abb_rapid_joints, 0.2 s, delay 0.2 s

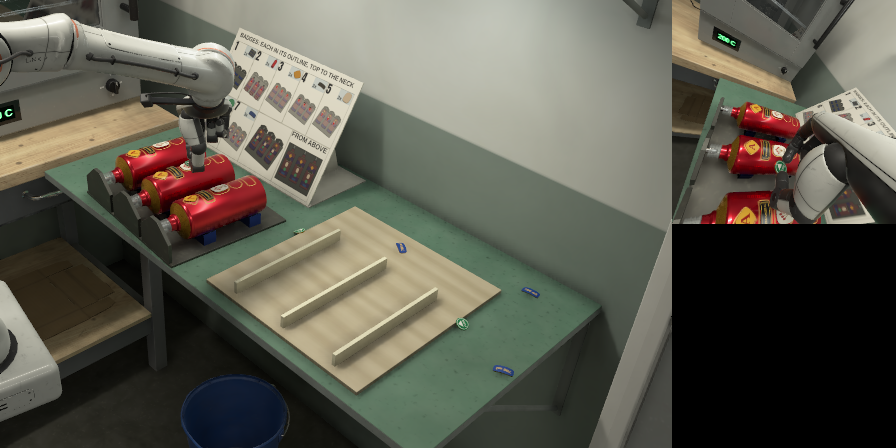R joints -3 9 102 21 68 -102, 586 154 134, 0 -1 -100, 38 92 -1, 7, tips 24 47 154, 25 86 156, 9 64 89, -15 61 79, -31 59 72. Torso joints 467. Base. Camera -87 -1138 949, 53 65 -55, 80 -60 7
MoveAbsJ [-2.9,9.5,101.8,20.8,67.7,-101.9], vmax, fine, tool0;
g_MoveTo 6.9;
Set_thumb [24.3,46.8,154.3];
Set_index [25.1,86.1,156.2];
Set_middle [9.3,63.8,89.2];
Set_ring [-14.7,61.0,79.4];
Set_little [-31.4,59.3,72.2];
Set_torso [466.6];
Set_base [0.0,0.0,0.0];

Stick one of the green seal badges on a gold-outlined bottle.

MoveAbsJ [-12.4,25.8,80.8,15.0,82.6,-114.1], vmax, fine, tool0;
g_MoveTo 0.0;
Set_thumb [25.2,51.8,152.4];
Set_index [26.1,81.0,154.3];
Set_middle [9.2,63.9,89.1];
Set_ring [-14.9,60.7,79.6];
Set_little [-30.4,58.7,73.0];
Set_base [-0.1,0.1,0.0];
